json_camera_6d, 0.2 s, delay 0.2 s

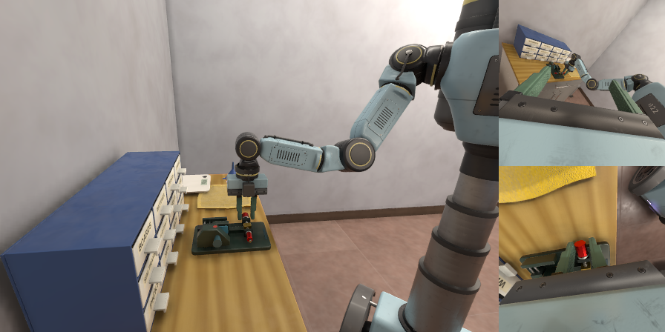R -10 145 720, -3 96 29, 99 -2 14, 27. L 460 -80 178, -76 -16 63, 58 -60 55, 110. Camera 1226, 1 -94 -33
{"right": {"position": [-0.010, 0.145, 0.720], "rotation": [-0.136, -0.292, 0.947, 0.990, -0.015, 0.137], "gripper": 0.027}, "left": {"position": [0.460, -0.080, 0.178], "rotation": [-0.294, -0.782, -0.550, 0.579, -0.603, 0.548], "gripper": 0.110}}

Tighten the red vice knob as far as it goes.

{"right": {"position": [-0.010, 0.144, 0.719], "rotation": [-0.127, -0.289, 0.949, 0.949, -0.312, 0.032], "gripper": 0.027}, "left": {"position": [0.460, -0.080, 0.177], "rotation": [-0.294, -0.782, -0.550, 0.580, -0.603, 0.547], "gripper": 0.110}}
